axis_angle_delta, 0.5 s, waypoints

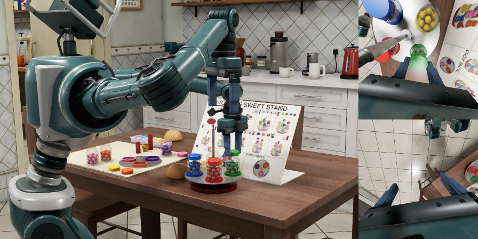R 339 -362 370, -1 0 -100, 0 100 0, 110. L 586 60 128, 1 0 -100, 93 36 0, 45. Base. Camera -233 -1522 575, 36 92 -18, 93 -37 -2

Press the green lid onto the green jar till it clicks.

left position: 0.1 0.0 -2.2; gripper: 3.4
base: 0.0 0.0 0.0
